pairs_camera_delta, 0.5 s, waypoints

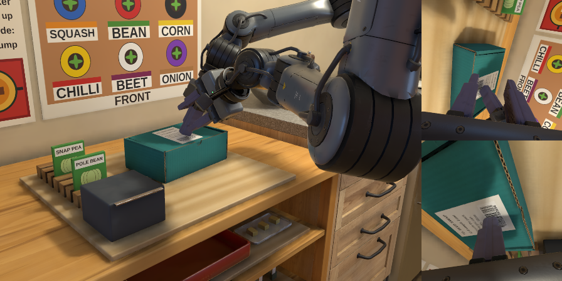R -62 -27 1017, -45 86 25, 53 48 -70, 0. L -44 -54 866, -62 37 69, -42 -90 10, 40. Base. Camera 406, 1 -95 -31

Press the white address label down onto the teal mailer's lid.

R: position x=+3 y=-12 z=-4 rotation rx=+0.0 ry=+0.1 rz=-0.2 | L: position x=+0 y=+0 z=+0 | base forward=+0 left=+0 turn_left=+0.0
